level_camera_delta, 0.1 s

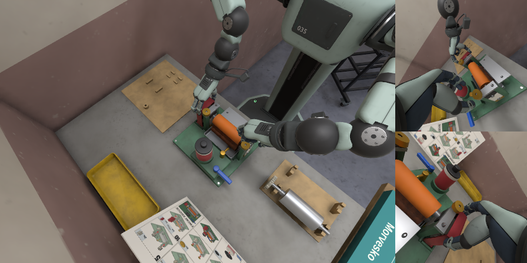R 2 585 378, 0 100 0, -73 0 -69, 63, tips 12 3 104, 20 78 105, 5 79 105, -8 34 51. L 132 511 213, 0 100 0, 80 0 -60, 36, tips 13 -15 104, 20 -64 105, 5 -64 105, -8 -33 56. Base. Camera 715, -4 90 43, 100 5 0

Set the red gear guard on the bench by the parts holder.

R500491500500500500485t501519499i500490500m500492499r500500499 L500500500500500500499t500500500i500501500m500500500r500500500 B500500500
